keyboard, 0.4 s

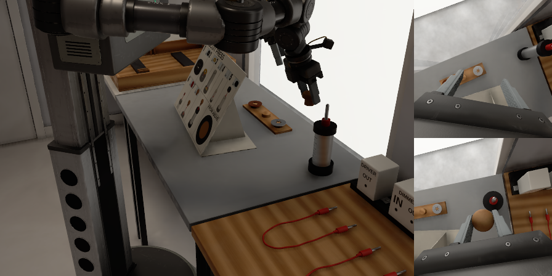R 281 513 1187, 33 93 15, 41 0 -91, 42. L 231 480 1441, 33 94 -8, -24 0 -97, 84. Base. Camera 748, -1 47 88, 100 2 0

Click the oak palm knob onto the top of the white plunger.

R> d36 r12 s12 e11 x10
